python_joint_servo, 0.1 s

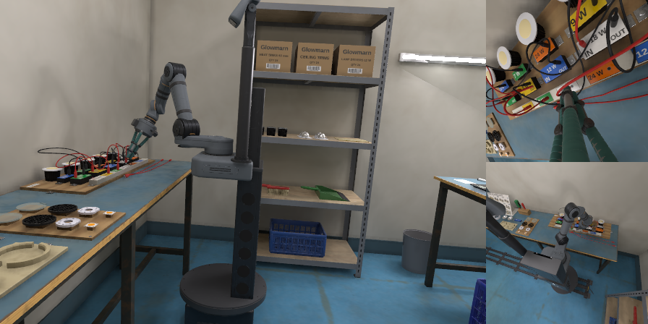R joints -4 49 17 128 35 50 -106, 532 -85 847, 39 33 -86, 23 -94 -26, 10. Torso joints 630. Base. Camera -146 1584 1124, 5 -99 -16, -100 -6 6
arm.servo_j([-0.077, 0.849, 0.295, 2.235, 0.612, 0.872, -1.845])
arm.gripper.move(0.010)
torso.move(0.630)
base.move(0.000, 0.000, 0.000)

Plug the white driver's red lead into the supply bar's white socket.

arm.servo_j([-0.076, 0.848, 0.295, 2.234, 0.609, 0.874, -1.844])
arm.gripper.move(0.000)
